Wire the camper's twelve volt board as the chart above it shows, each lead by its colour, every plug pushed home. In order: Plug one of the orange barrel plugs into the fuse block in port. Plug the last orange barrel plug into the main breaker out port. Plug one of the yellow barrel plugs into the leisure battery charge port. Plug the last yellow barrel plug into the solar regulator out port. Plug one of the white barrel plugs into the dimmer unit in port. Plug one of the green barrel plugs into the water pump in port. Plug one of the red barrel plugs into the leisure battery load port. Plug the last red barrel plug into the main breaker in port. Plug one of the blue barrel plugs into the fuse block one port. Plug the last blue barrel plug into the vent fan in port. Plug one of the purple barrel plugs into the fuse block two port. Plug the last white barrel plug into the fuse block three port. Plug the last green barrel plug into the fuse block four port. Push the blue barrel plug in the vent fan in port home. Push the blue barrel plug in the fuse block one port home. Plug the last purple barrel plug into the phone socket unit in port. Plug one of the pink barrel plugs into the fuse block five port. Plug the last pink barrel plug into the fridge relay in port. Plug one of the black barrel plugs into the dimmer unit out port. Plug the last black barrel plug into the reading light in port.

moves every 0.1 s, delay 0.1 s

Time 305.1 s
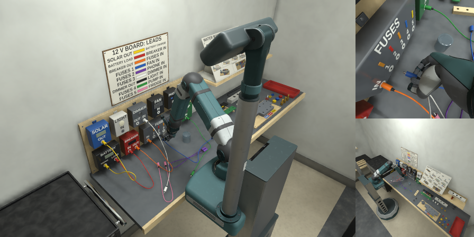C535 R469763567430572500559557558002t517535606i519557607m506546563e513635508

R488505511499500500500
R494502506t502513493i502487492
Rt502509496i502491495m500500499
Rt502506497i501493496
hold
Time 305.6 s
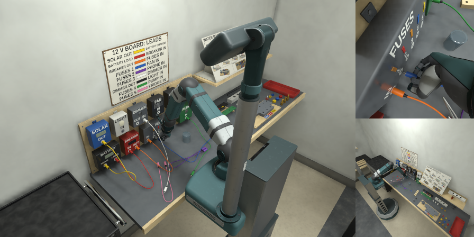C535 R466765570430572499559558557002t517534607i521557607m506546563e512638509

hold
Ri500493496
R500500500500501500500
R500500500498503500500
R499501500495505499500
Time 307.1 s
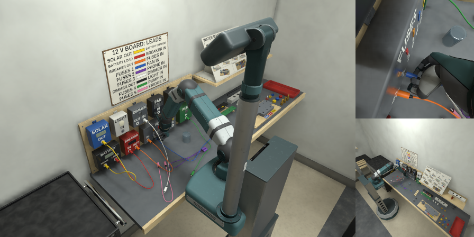C535 R463765571431573498564562545002t517534606i519557607m506545563e510641510

Rt503514493i502487492
Rt503515492i502486490
Ri500485490
Rt504515492
hold
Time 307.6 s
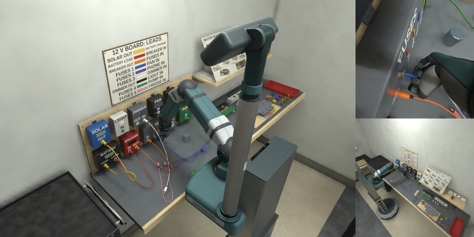C535 R463765571431573498564562545002t516535606i519557607m506546563e510641510

hold
hold
R499499503502502502500
R499499504504504504500
R498499505504504504500
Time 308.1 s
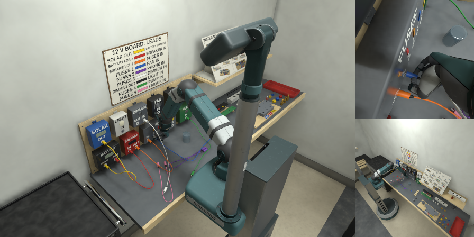C535 R463765571430572501564562545002t516535606i519557607m506546563e510640510

R496499506503504504500
R495498507
R494498508
R494498508501500501500
hold
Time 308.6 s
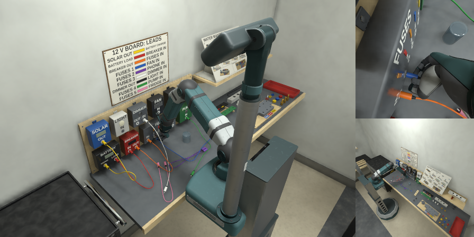C535 R463765572428569506564563544002t515535606i519557607m506546563e510641510

Rt505516491i503486492
hold
hold
hold
hold
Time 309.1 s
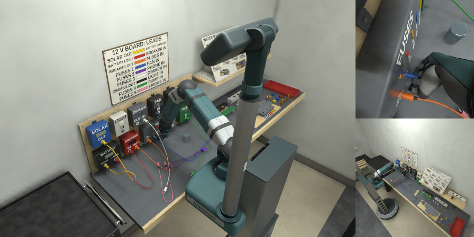C535 R462765573427568506563563545002t515535606i519557607m506546563e510641510

hold
R497498505
R496497506
hold
hold
hold
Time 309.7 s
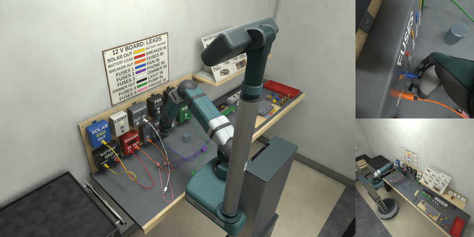C535 R462765573427568506563563545002t515535606i518557607m506546563e510641510

R497498505t502508496i501493496
R497498504t500500501i500499500
R498498503t500498500i500502500
R500499502t501495501i500504500
R503496501500501500500t501494500i499506500m500499503
R507492501t502494500i499506500m500499505
R514486498500502500500t502498500i499503500m500500506
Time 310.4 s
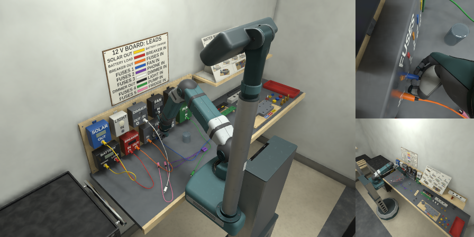C535 R463763574427568507564563544011t515528606i518564608m506545566e511639509

R520482493500502500500t502501500i500501500m500500506
R523480487500502500500m500499505
R525483484t501501500m500499504
R525489489502498498500m500500502
R526494497504492496500m500500502
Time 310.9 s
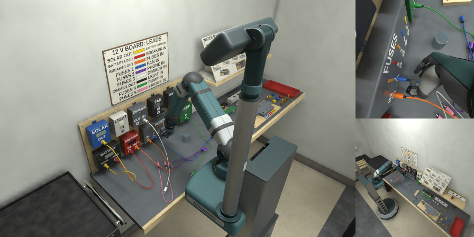C535 R474755568428568510565563543010t517529606i518565608m506544573e518627506

R533499507508483492500m500500501
R542501515512475488500
R552503521515469484500
R558504524517466480500
R561504524518464476500
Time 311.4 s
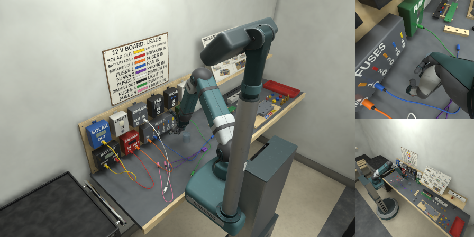C535 R496755574442582498550538577010t517529607i518565608m506544574e530626511

R561504523517464474500
R560503523516465472500
R559504523515466470500
R557506522513468469500
R557509522512469468500
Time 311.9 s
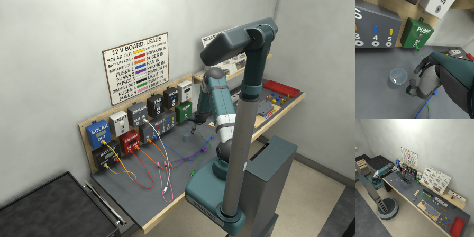C535 R529758586491600501499498600010t517529607i518565608m506544574e544629516

R556515521512469466500
R554520520511470465500
R549524518508474468500
R542525515507479472500
R530520510505485479500
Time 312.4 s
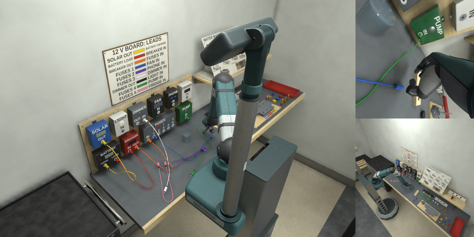C535 R560768599544585529444500583010t517529607i518565608m506544574e554642522

R518513506503491487500
R508506503501496494500
hold
hold
R497502493500499500500
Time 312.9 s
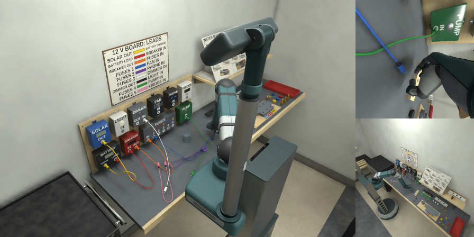C535 R564772600551578535438506578010t517529607i518565608m506544574e556647524

R493504486
R489509480501498500500
R488513479500498500500
R493515486
R497514495
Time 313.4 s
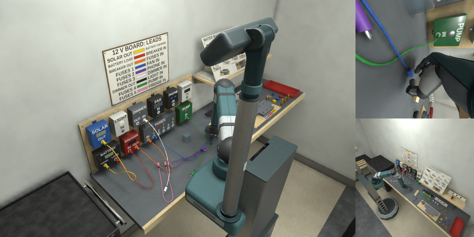C535 R560776592550578537436506576010t517529607i518565608m506544574e554648524

R499509499
R500504499500500500500
hold
hold
Rt500505500i500496501
hold
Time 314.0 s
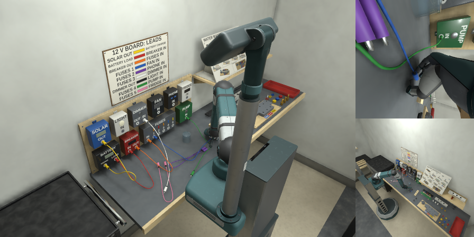C535 R560778592550578537436505577010t517529607i518564607m506544574e554650525

hold
Ri500496501
Rt500501500i500495501
Rt500498500
Rt501503498i501496498m500500499
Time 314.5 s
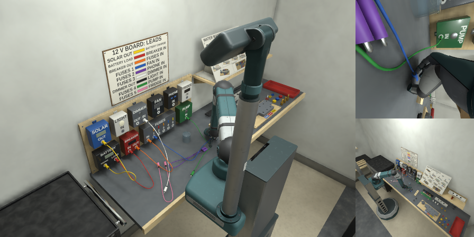C535 R559778592550578538436504576004t517534607i518561608m506544574e553650525

R501505498t502509494i502491494m500500497
Rt502514492i503487492
Rm500500497
R501500498t501513494i502487493m500500497
R501494497i501486493m500500497
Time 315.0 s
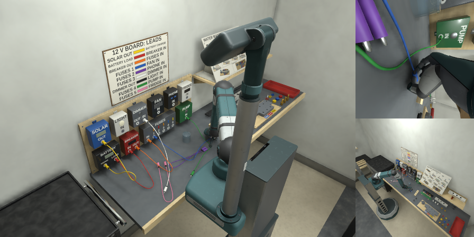C535 R560778592550578537436505577001t518536605i520560607m506544570e554649525

R501487499m500500497
R501482500t500509496i502490495m500500497
R500486500t500505498i501494497m500500497
R500493501t500504499m500500497
Rt500504498m500500497
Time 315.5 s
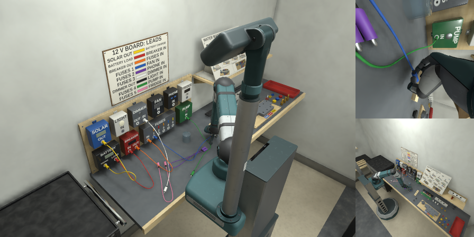C535 R560772592550578537436505576001t518536605i519559608m506544565e554644523

Rm500501498
hold
R499496499
R497490498500499500500
R492480496500498500500
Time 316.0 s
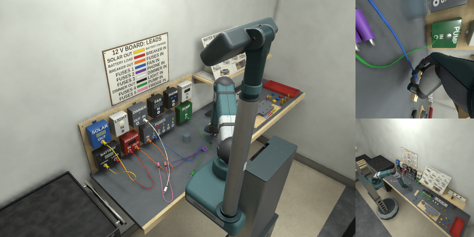C535 R559770592550578537435505576002t518535605i519559608m506545563e553642522

R488469494500498500500
R485460492500497500500
R484457491500497500500t500506498i500493496
R483457492500496500500t501507497i501492495
R483457492499496499500t501509496i502490494
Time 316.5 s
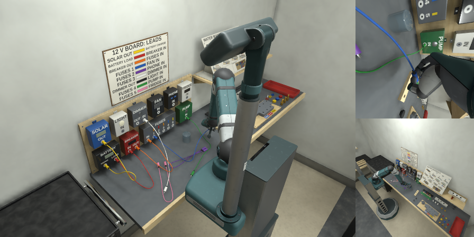C535 R552752588548578540432505573002t518535605i518559608m506545563e549624513

R476458491498492496500t501510495i502489493
R465461491497484491500t501512494i502488492
R454469491496476484500t502513494i503486491
R445479491496468479500
R439485491496463476500t501514494i503485491
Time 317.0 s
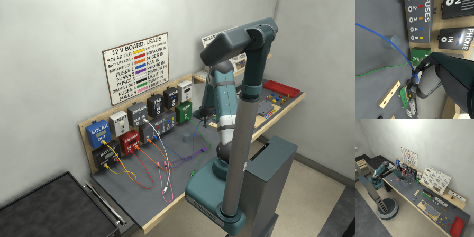C535 R535732584548572551416521550001t518536605i518559607m506545563e541610499

R437488491496461475500
R436488491497460475500
R436488490498459476500
R436487490499459478500
R437487491500460479500
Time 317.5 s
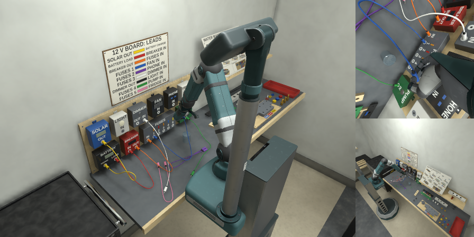C535 R502725580530556577422561485000t518536605i520559608m506545563e529609493

R443491495500465483500
R453496502500475488500
R465500508500485493500
R477503510500493497500
R487503507
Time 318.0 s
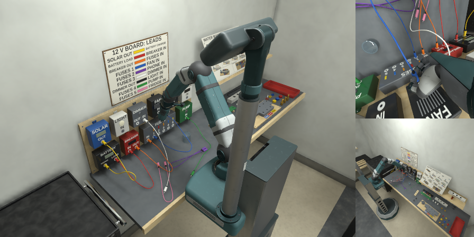C535 R476722582503552585454576455000t518536605i520559608m506545563e520614495

Rt502511495i502486491
R499500500500500500500t502507498i501490494m500501499
Rt501504499i501492496
R500500500
hold
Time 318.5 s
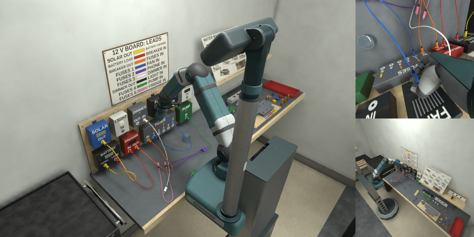C535 R475723583502552585455576454002t518535606i518559608m506546562e519615495

hold
hold
hold
R499500500497502499500
R499500501494503499500
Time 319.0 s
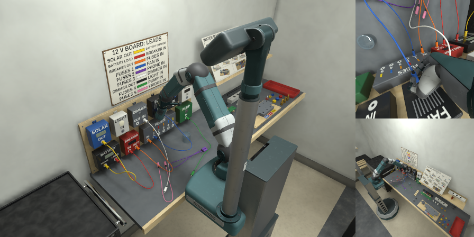C535 R475723583503553585454576454002t518535606i518559608m506546562e519615495

R498500501493504498500
R497500502493505498500
R496500503
R496500504
R496499504
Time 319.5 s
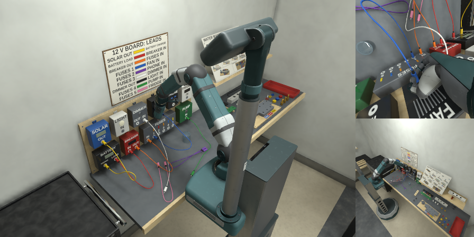C535 R473723584509561579453573450002t518535607i518558608m506546562e517618498

R496499505500500500500t500507497i502492495
Rt500508497i502491494m500499501
Rt500510496i502489493
Rt500511495i502488492
Rt501513494i503487491
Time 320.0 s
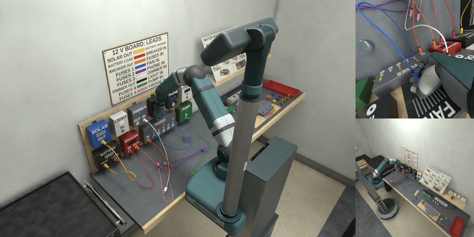C535 R473723584509561579453572449001t518535606i518558607m506545563e517619498

Rt501514493i503485490
hold
Rt501513494
hold
hold
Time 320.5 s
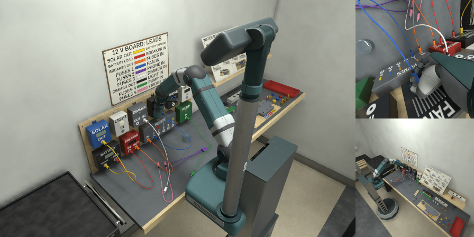C535 R472723585509561579453572449001t519536606i520558607m506545563e517619498

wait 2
R497500503502498500500
R496501505503497500500
R495500507
R494499508
R494499507
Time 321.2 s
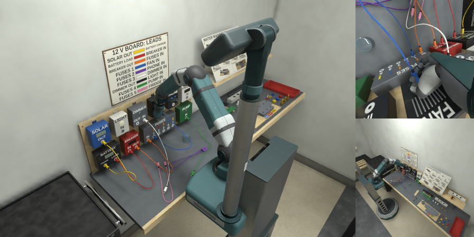C535 R472723585507559580455574450001t520536605i520558607m506545563e517619498

hold
hold
hold
hold
hold
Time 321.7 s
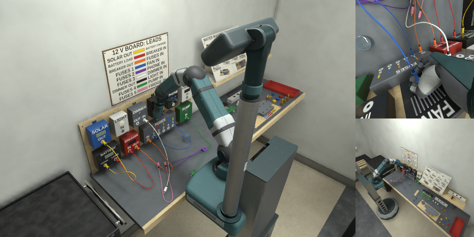C535 R471723586507559580455574450000t520536605i520558607m506545563e516619499

hold
R497499505
hold
hold
R496500506
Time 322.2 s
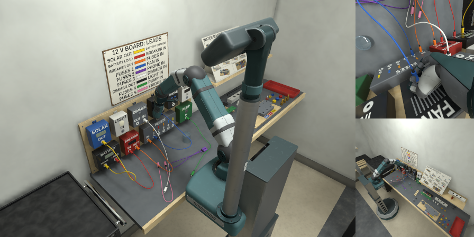C535 R471723586507559580455574450000t520536605i520558607m506545563e516620499

hold
R497499505501500501500
hold
hold
R497499505500500500500t499509497i501488493
R498499504t500503499i500496498
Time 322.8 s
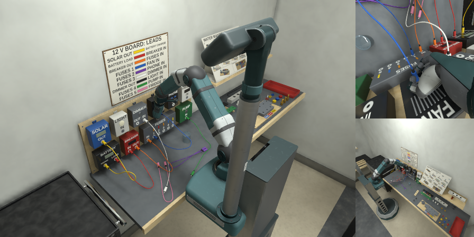C535 R471723586507559581454574450000t520536605i521558607m506545563e516619499

R499500503t500499500i500501500
R500500502t500497500i499503500
R499497499t499496499i499504500
R498493493500499500500t497483501i498516500m500499505
R501487484t496482509i496530512m500498507
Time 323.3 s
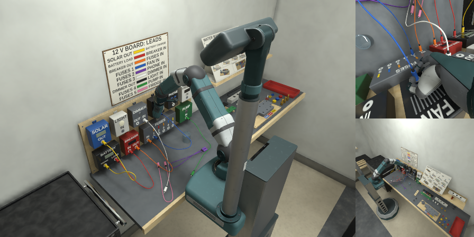C535 R471722586506559581454574450007t520532605i521563607m506545563e517618497

R506483478500499500500t496479515i495523514m500499507
R512483475500499500500t498487511i497510509m500500506
R516485475t497493506
R519489477499501500500m500501503
R521494480499504501500t499498501
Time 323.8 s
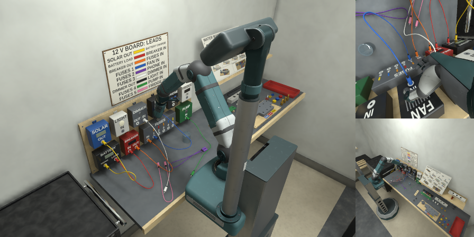C535 R476714574505558581455574450042t515508620i516587621m506543573e522607487

R529500481497511503500t501499500m500500501
R539506481495520505500t501499500i499500500
R546510483494531509500
R550513488493539512500
R549515493492543513500
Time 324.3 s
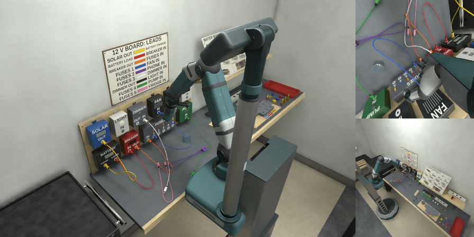C535 R498717563530567568428563470044t515507620i515587621m506543574e531601483

R547515496492544513500
R542514497493541512500
R537512498495536511500
R527508499497527508500
R518505499498517505500
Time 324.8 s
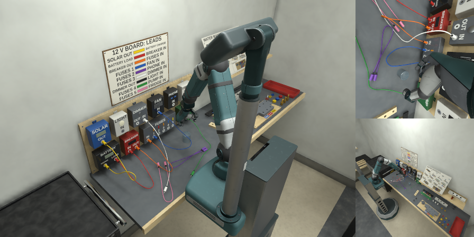C535 R519725559549581532413544521044t515507620i515587621m506543574e537601486

R509503499499508502500
R503501500
hold
hold
hold
B500500503
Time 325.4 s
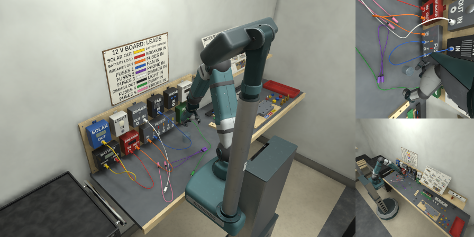C535 R521725559549582527414543527044t515507620i515587621m506543574e538601486

B500500509
B500500517
B500500524
B500500531
B500500537
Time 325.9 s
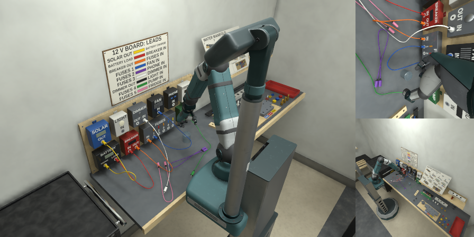C535 R512725556548582531412543521044t515507620i515587621m506543574e534601484

B500500543
R499500499 B500500549
B500500555
B500500560
B500500565
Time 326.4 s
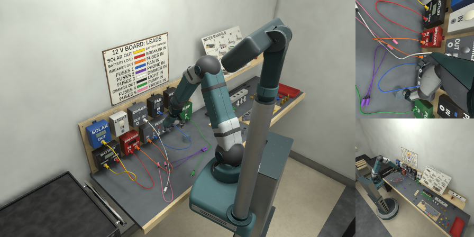C535 R490725544541582539410543504044t515507620i515587621m506543574e525601478

B500500570
B500500573
B500500577
B500500580
B500500582
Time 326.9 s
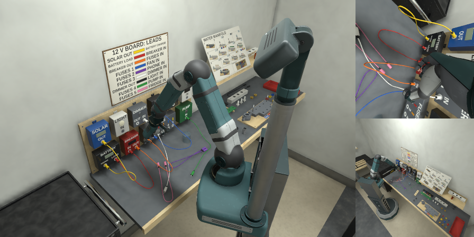C535 R462725520529582549412543479044t515507620i515587621m506543574e514601466

R499500499 B500500584
B500500586
B500500587
B500500587
B500500587
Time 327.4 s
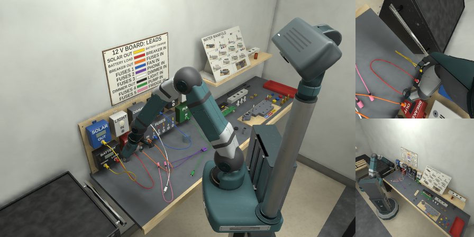C535 R440725484512582555423543453044t515507620i515587621m506543574e506601449

B500500586
B500500584
B500500582
B500500580
B500500577
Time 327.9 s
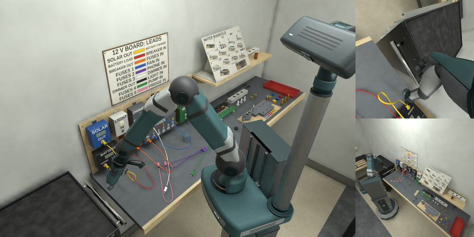C535 R430725441493582556443543430044t515507620i515587621m506543574e504601431

R500500500 B500500573
B500500569
B500500565
B500500560
R500500500 B500500555
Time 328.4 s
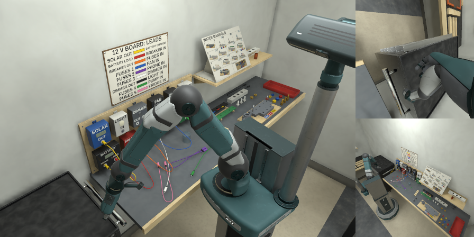C535 R432725409480582553461543418044t515507620i515587621m506543574e506601416

B500500549
B500500542
R500500501 B500500536
B500500530
B500500523
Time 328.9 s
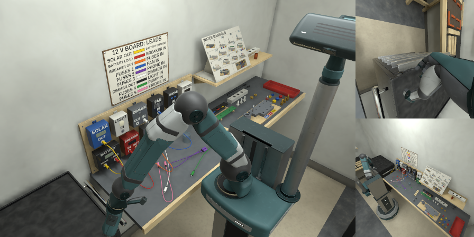C535 R436725391473582550473543414044t515507620i515587621m506543574e509601408

B500500516
B500500509
B499500504
B495500500
R500499501 B487500499
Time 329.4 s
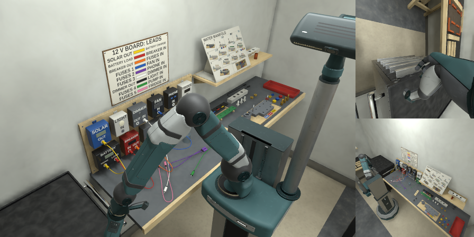C535 R438726389472582549475543413044t515507620i515587621m506543574e510601407

B479500499
B471500500
B464500500
B457500500
B450500500
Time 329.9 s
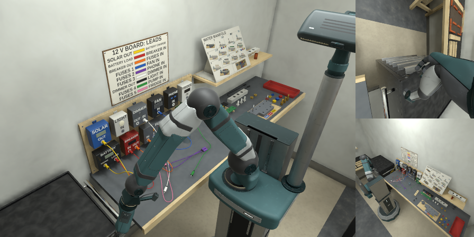C535 R449725400472582549475543413044t515507620i515587621m506543574e521601419

B444500500
B440500500
R500500500 B436500500
B432500500
B430500499
